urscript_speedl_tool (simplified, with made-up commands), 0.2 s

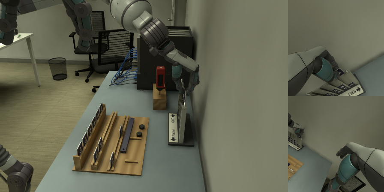R -171 95 397, 0 100 0, 100 0 -8, 119, tips 21 -14 152, 30 130 154, 6 130 155. L 161 407 808, 5 100 0, -99 5 10, 0, tips 21 -48 153, 30 -68 155, 6 -67 155. Base. Camera 1433, 0 47 88, 100 0 0

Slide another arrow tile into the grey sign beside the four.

right: speedl(in_tool([0.000, 0.000, 0.000, 0.00, 0.00, 0.00]), a=5)
right: rq_move(0)
right: set_thumb([0.000, 0.000, 0.000])
right: set_index([0.000, 0.000, 0.000])
right: set_middle([0.000, 0.000, 0.000])
left: speedl(in_tool([0.000, 0.000, 0.016, 0.00, 0.00, 0.00]), a=5)
left: rq_move(255)
left: set_thumb([0.000, 0.000, 0.000])
left: set_index([0.000, 0.000, 0.000])
left: set_middle([0.000, 0.000, 0.000])
set_base([0.000, 0.000, 0.00])
